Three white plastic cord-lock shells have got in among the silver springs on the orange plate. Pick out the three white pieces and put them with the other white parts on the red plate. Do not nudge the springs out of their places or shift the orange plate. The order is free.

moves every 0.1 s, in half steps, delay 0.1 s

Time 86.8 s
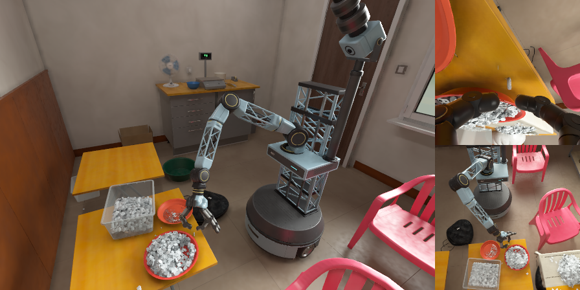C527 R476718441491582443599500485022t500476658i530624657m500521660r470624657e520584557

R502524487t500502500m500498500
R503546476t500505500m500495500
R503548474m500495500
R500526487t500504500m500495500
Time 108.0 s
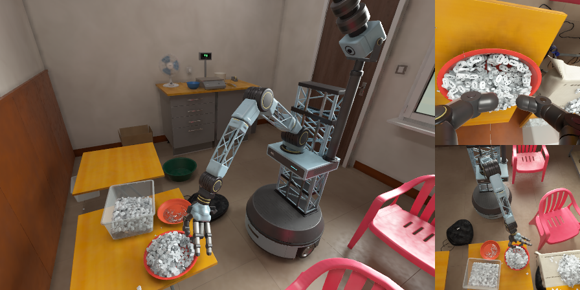C527 R473702415466586462554485417024t500475658i530623658m500522660r470625657e554559503

R550442547504500493500r500502498e537438545
R538458536e527456534
R520478519503498495500e514478519
R506492506r500503497e504492507
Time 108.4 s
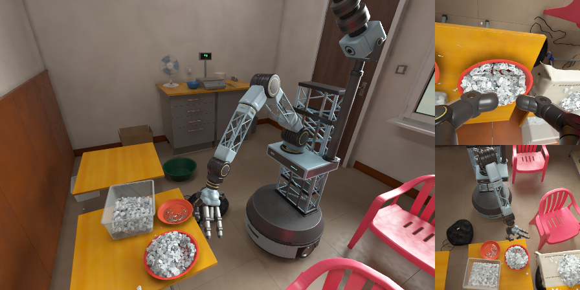C527 R485688427469588463554484417024t500475658i530625657m500522660r470623659e562546512

R500500500e498500501
Re498502501
hold
hold
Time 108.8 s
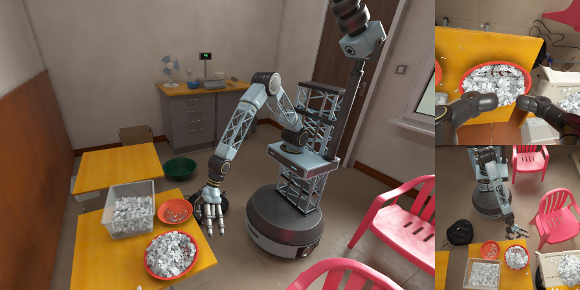C527 R486687427471588464554484417024t500475658i530625657m500522660r470623659e562545513

hold
hold
hold
hold
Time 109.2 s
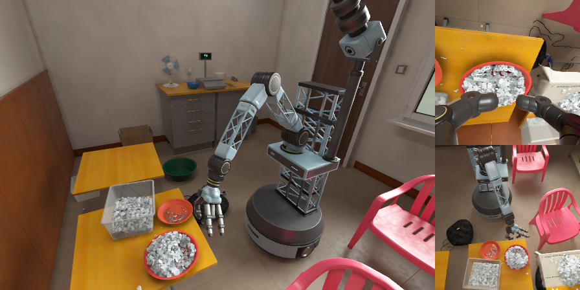C527 R486687427471589464554484417024t500475658i530625657m500522660r470623659e562545513

hold
hold
hold
hold
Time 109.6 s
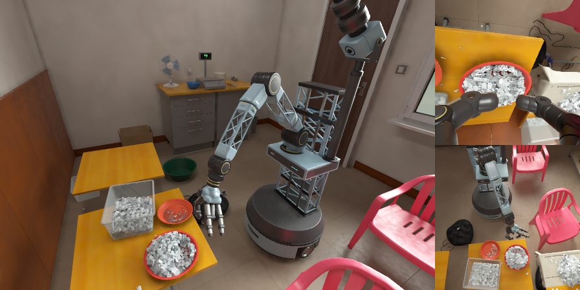C527 R486687427471589464554484417024t500475658i530625657m500522660r470623659e562545513

hold
hold
hold
hold
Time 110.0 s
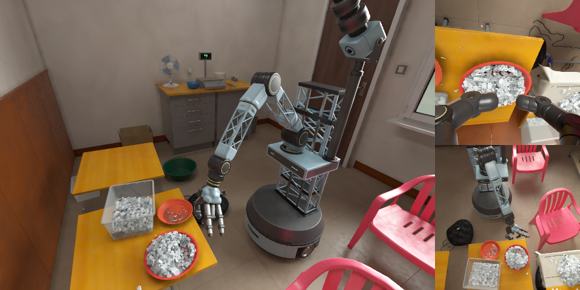C527 R486687427471589464554484417024t500475658i530625657m500522660r470623659e562545513

hold
hold
hold
hold
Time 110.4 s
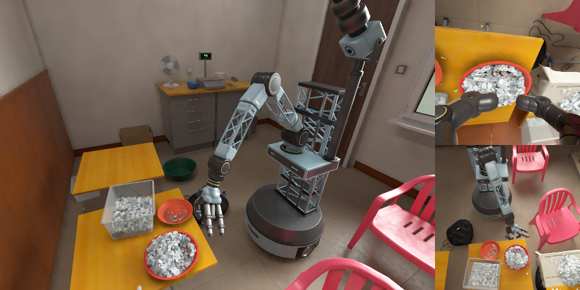C527 R486687427471589464554484417024t500475658i530625657m500522660r470623659e562545513

hold
hold
hold
hold
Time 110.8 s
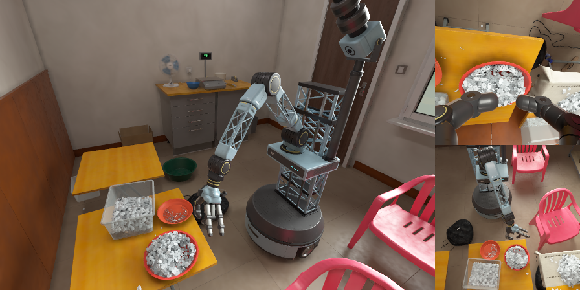C527 R486687427471589464554484417024t500475658i530625657m500522660r470623659e562545513

hold
hold
hold
hold
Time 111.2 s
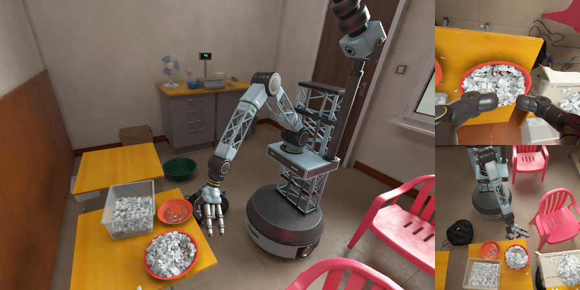C527 R486687427471589464554484417024t500475658i530625657m500522660r470623659e562545513

hold
hold
hold
hold
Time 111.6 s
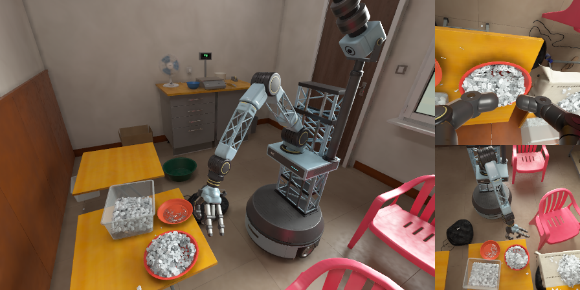C527 R486687427471589464554484417024t500475658i530625657m500522660r470623659e562545513

hold
hold
hold
hold
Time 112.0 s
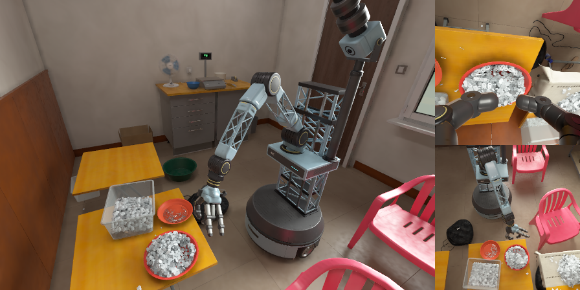C527 R486687427471589464554484417024t500475658i530625657m500522660r470623659e562545513

hold
hold
hold
hold
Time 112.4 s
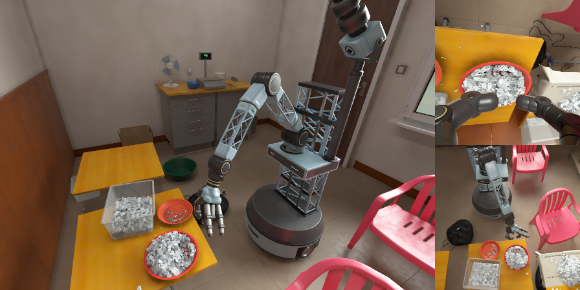C527 R486687427471589464554484417024t500475658i530625657m500522660r470623659e562545513

hold
hold
hold
hold
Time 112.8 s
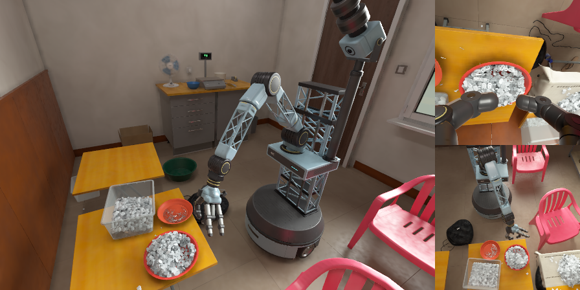C527 R486687427471589464554484417024t500475658i530625657m500522660r470623659e562545513

hold
hold
hold
hold
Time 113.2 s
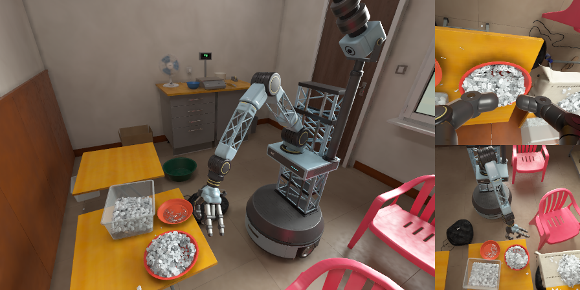C527 R486687427471589464554484417024t500475658i530625657m500522660r470623659e562545513

hold
hold
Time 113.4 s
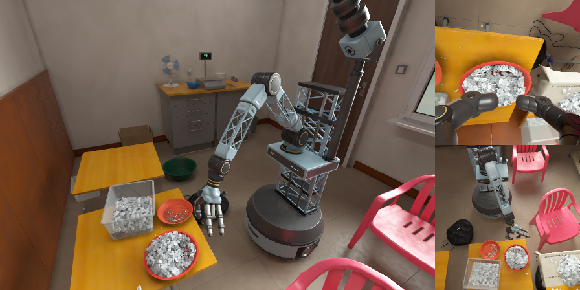C527 R486687427471589464554484417024t500475658i530625657m500522660r470623659e562545513

hold
hold
hold
hold
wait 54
done
